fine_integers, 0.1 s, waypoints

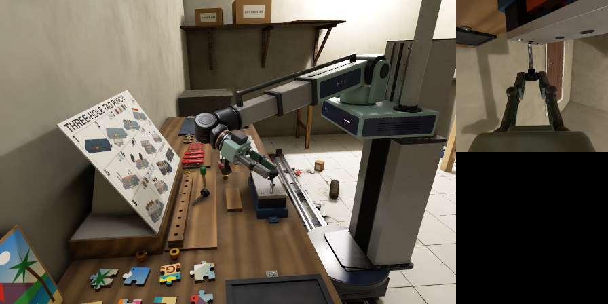R 522 455 136, -71 60 -35, -64 -76 0, 25. Base. Camera 648 1079 443, -3 -93 -37, -100 5 -3
52184,45497,13559,-21650,7880,14933,2521,0,0,0

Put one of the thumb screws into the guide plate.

52184,45498,13159,-21700,7914,14894,1644,-1,24,1
